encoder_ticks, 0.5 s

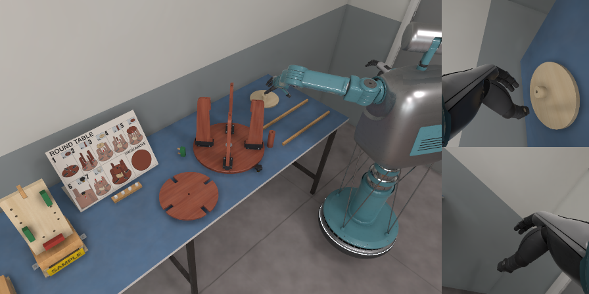R joints 20 18 -9 105 27 -33 -3, 618 -201 137, 63 23 -74, 73 17 67, 84, tips 15 -3 124, 21 96 126, 4 96 125. L joints 112 63 -140 88 -2 -19 71, 616 475 104, 41 44 -80, -85 50 -16, 51, tips 15 -14 125, 21 -80 125, 4 -80 125. Torso joints 255. Base. Camera -942 1115 1216, 70 -16 -70, -21 -98 2
2277,2254,1950,3241,2353,1675,2019,84,15,-3,124,21,96,126,4,96,125,3320,2763,455,3048,2025,1830,2852,51,15,-14,125,21,-80,125,4,-80,125,255,0,0,2048

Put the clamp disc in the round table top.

2277,2256,1951,3242,2355,1675,2019,84,15,-3,124,21,97,126,4,96,125,3231,2620,474,2891,2251,1834,2672,52,16,-14,124,21,-80,126,4,-80,125,255,0,0,2048
